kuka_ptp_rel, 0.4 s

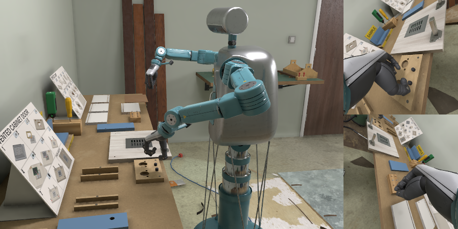R joints 81 71 -70 85 113 -70 -51, 500 -381 183, 0 0 -100, 50 87 1, 0, tips 8 40 123, 20 47 125, 3 51 126. L joints 105 100 -123 123 76 -33 -2, 365 388 64, 0 -1 -100, -89 46 -1, 19, tips 17 -23 107, 17 -70 108, 6 -44 74. Torso joints 320. Base. Camera 189 1550 602, 9 -95 -29, -99 -10 1

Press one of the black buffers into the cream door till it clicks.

R: PTP_REL {A1 0.01, A2 0.07, A3 0.00, A4 0.11, A5 0.00, A6 0.02, A7 0.05}
R: GRIP(0.2)
L: PTP_REL {A1 -1.88, A2 0.07, A3 -1.22, A4 -3.06, A5 5.44, A6 3.14, A7 -9.03}
